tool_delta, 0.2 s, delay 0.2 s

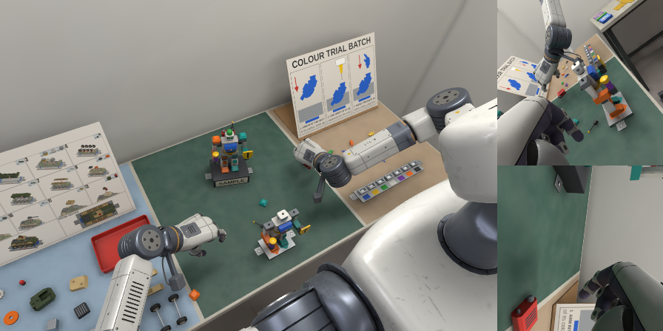R 254 872 740, 36 62 69, -89 0 46, 43, tips 15 7 124, 15 87 126, 6 43 74, -10 40 66, -22 39 60. L -52 807 366, 21 97 15, -79 26 -56, 25, tips 14 -19 124, 15 -75 125, 6 -43 74, -10 -40 66, -21 -39 59. Base. Camera 960, 4 79 61, 100 -5 0

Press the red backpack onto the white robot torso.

R510503531524494518501t500499500m500500500r500500500l500500500 L500500500500500500499t500500500i500500500m500500500r500500500l500500500 B500500500
